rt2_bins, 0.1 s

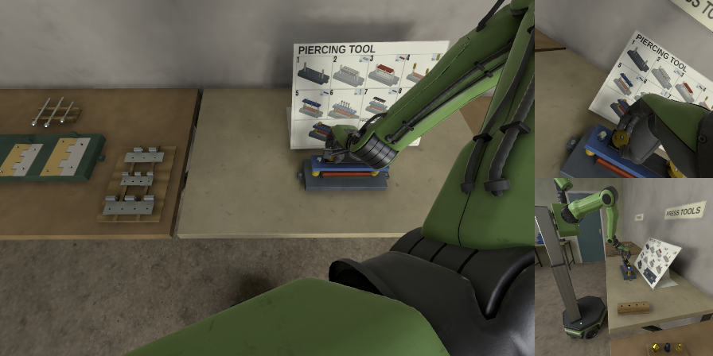R 430 -346 121, 9 2 -100, 91 -40 7, 19, tips 6 30 123, 25 64 125, 8 64 125, -10 43 56. Base. Camera 113 -25 683, 48 -19 -86, -37 -93 0

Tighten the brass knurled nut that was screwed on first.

0 128 128 128 128 128 128 190 128 125 128 128 129 128 128 129 128 128 128 128 128 128 128
